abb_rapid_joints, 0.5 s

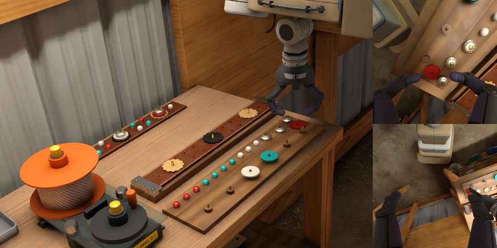R joints 136 -11 -98 91 -70 44 107, 284 16 303, 0 0 -100, 0 100 0, 126, tips 0 -74 146, 0 74 147. L joints 94 33 -111 102 -71 -1 39, 378 257 55, 0 0 -100, 48 88 0, 50, tips 0 34 131, 0 -33 132. Torso joints 580. Base. Camera -618 887 717, 83 -28 -49, -37 -92 -11
T_ROB_R: MoveAbsJ [135.6,-11.0,-98.5,91.3,-69.6,43.6,107.0], vmax, fine, tool0;
T_ROB_R: g_MoveTo 126.1;
T_ROB_R: Set_thumb [0.0,-74.4,146.1];
T_ROB_R: Set_index [0.0,73.6,146.7];
T_ROB_L: MoveAbsJ [93.6,33.1,-111.1,101.6,-70.7,-1.5,39.1], vmax, fine, tool0;
T_ROB_L: g_MoveTo 49.7;
T_ROB_L: Set_thumb [0.0,33.7,131.4];
T_ROB_L: Set_index [0.0,-32.6,131.9];
Set_torso [580.1];
Set_base [0.0,0.0,0.0];

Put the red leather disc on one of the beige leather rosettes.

T_ROB_R: MoveAbsJ [135.6,-11.1,-98.4,91.2,-69.6,43.6,107.1], vmax, fine, tool0;
T_ROB_L: MoveAbsJ [92.7,29.4,-111.2,97.1,-69.9,-0.7,35.6], vmax, fine, tool0;
T_ROB_L: g_MoveTo 50.2;
T_ROB_L: Set_thumb [0.0,33.6,131.0];
T_ROB_L: Set_index [0.0,-33.5,131.7];
